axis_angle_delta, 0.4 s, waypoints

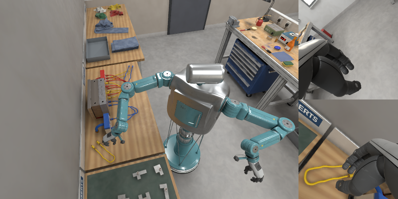R 606 -340 193, -1 0 -100, 68 -73 0, 27, tips 15 26 124, 21 67 126, 4 68 126. L 275 504 238, 0 0 -100, -34 -94 0, 28, tips 15 -26 125, 21 -68 126, 4 -68 125. Base. Camera 858 217 1305, -51 -40 -76, -59 81 -2

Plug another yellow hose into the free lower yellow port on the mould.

right position: 2.5 1.2 -0.1; rotation: 0.03 -0.07 1.00 6.9; gripper: 2.6; thumb: 0.0 -0.1 0.0; index: 0.0 0.0 0.0; middle: 0.0 0.0 0.0
left position: 0.0 0.0 0.0
base: 0.0 0.0 0.0
